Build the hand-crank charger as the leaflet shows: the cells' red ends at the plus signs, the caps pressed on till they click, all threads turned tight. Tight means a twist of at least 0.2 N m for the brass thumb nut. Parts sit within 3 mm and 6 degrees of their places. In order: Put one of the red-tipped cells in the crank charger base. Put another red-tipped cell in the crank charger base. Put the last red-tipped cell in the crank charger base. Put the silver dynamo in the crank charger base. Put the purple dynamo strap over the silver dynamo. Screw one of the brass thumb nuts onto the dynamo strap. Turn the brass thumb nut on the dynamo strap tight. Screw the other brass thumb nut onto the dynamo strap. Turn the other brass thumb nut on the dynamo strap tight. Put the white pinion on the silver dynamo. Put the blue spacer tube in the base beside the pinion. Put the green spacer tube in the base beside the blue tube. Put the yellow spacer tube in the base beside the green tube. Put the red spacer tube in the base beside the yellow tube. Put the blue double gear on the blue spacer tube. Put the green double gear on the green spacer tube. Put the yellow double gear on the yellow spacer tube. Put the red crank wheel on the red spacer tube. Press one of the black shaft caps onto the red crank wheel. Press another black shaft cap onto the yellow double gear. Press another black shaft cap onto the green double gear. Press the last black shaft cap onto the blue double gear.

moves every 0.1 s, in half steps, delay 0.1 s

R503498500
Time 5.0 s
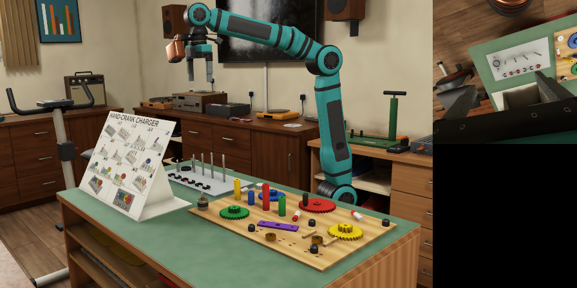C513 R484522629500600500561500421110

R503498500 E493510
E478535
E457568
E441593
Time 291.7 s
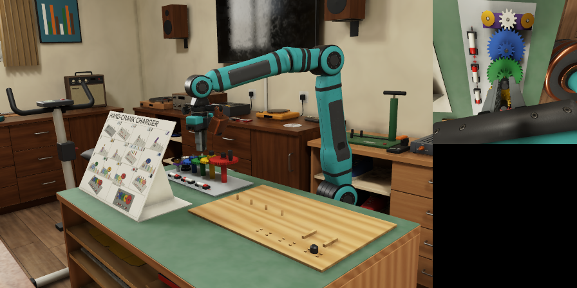C513 R484585613500600499555500584017

R503510501
R503512501
R501512502
R503512501
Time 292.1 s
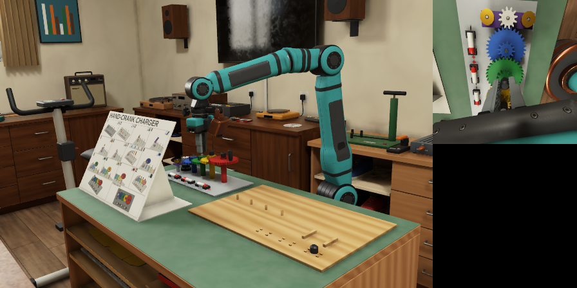C513 R484587613500600499555500584017

R503512501
R502512499
R502512499
R502512499
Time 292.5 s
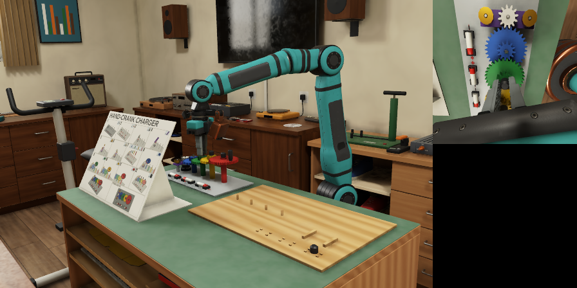C513 R484589613500600500555500584017

R502514499
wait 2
R503502501
R503494501
R503492501
hold
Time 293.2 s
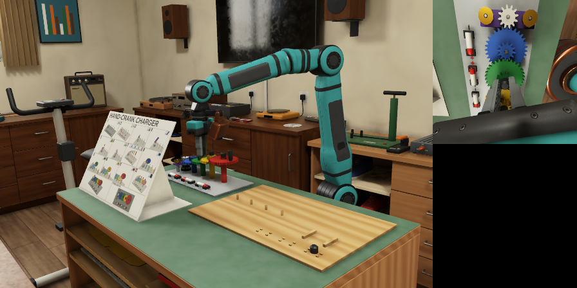C513 R484589613500600500555500584017

hold
R503496501
hold
hold
hold
R503498501
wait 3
R503498501500500500510
hold
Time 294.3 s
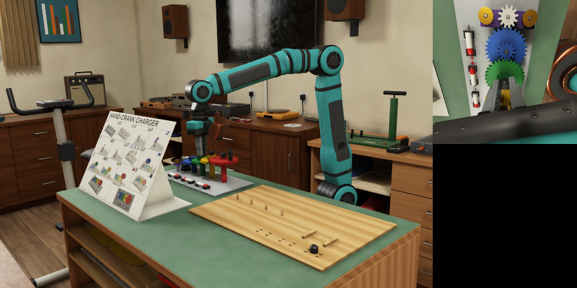C513 R484589613500600499555500584017

hold
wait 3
R503468498
R506442491
R522422457
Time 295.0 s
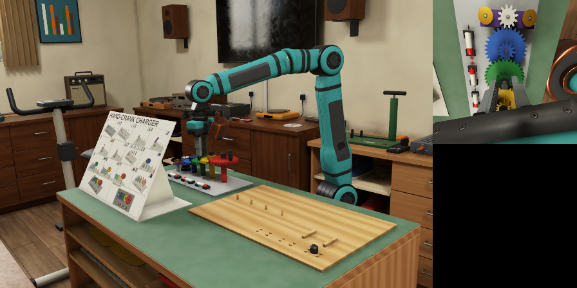C513 R484587613500600499555500584027

R539426417500502500500
R558446376500504500500
R568466352500506500500
R575486342500506500500
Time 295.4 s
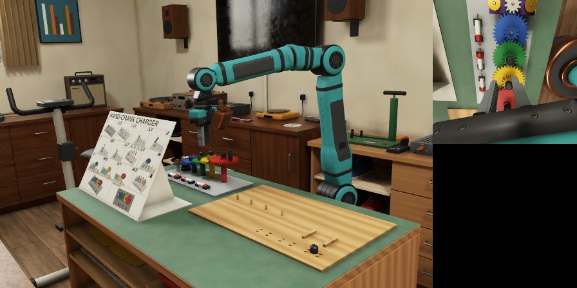C513 R490577600500600500556500583027

R577500336500506500503
R578514336
R577522335497504500500
R577526336497504500500
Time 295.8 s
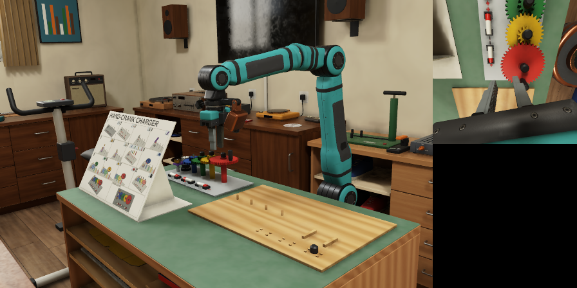C513 R502577573500600501558500581030

R576528336497506500500
R576528337499506498500
R575528337499506498500
R575530337499506498500
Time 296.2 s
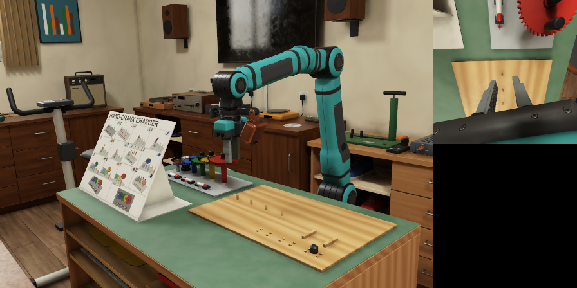C513 R512581550500600500561500580030

R575530336
R576530338498506501500
R575530338498504501503
R575530339497506500500
